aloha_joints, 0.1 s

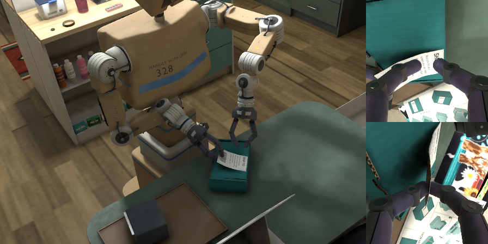R joints 6 6 -60 120 66 -43 -37, 429 -93 100, 89 14 -42, 37 29 88, 0, tips 0 -4 145, 0 6 146. L joints 95 11 -100 90 -54 -8 20, 455 -2 113, 24 -40 -89, 85 53 -1, 14, tips 0 16 146, 0 -14 147. Torso joints 410. Base. Camera 1242 -856 1196, -62 46 -64, 66 75 -9
[1.664, 0.190, -1.752, 1.577, -0.943, -0.131, 0.353, 0.11, 0.000, 0.016, 0.146, 0.000, -0.014, 0.147, 0.099, 0.104, -1.055, 2.090, 1.154, -0.753, -0.640, 0.00, 0.000, -0.004, 0.145, 0.000, 0.006, 0.146, 0.410, 0.000, 0.000, 0.000]

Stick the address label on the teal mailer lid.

[1.644, 0.118, -1.763, 1.455, -0.920, -0.112, 0.311, 0.11, 0.000, 0.016, 0.146, 0.000, -0.015, 0.147, 0.084, 0.136, -1.061, 2.084, 1.127, -0.734, -0.588, 0.00, 0.000, 0.018, 0.130, 0.000, -0.029, 0.121, 0.410, 0.000, 0.000, 0.000]
